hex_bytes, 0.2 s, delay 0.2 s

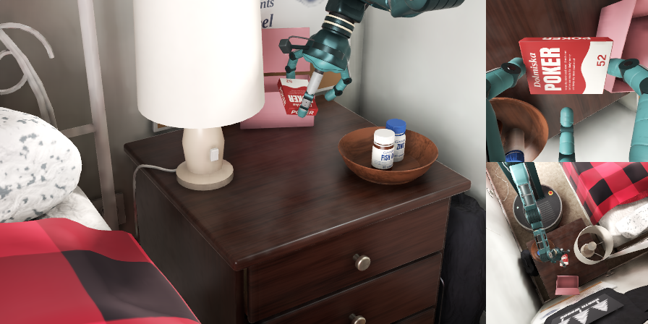R 130 596 1406, -25 92 32, 32 -23 92, 89, tips 0 -59 153, 50 29 152, -36 21 152. Camera 1248, -1 47 88, 100 2 0

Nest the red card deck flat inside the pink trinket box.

88083481D7AE7C0B907EE800800800800800800800800800
